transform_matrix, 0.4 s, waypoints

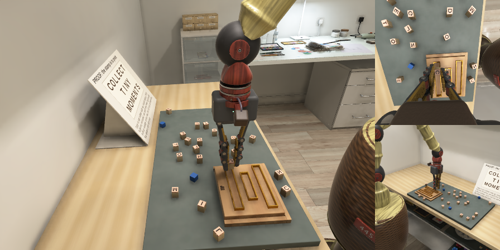R 450 -222 92, -1 0 -100, -93 36 1, 15. Camera 703 157 472, -30 -80 -53, -93 38 -5
matrix: -0.356 -0.934 -0.008 0.450 -0.934 0.356 -0.001 -0.222 0.004 0.007 -1.000 0.092; gripper: 0.015

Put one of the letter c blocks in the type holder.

matrix: -0.348 -0.937 -0.001 0.450 -0.937 0.348 0.002 -0.228 -0.001 0.002 -1.000 0.074; gripper: 0.000
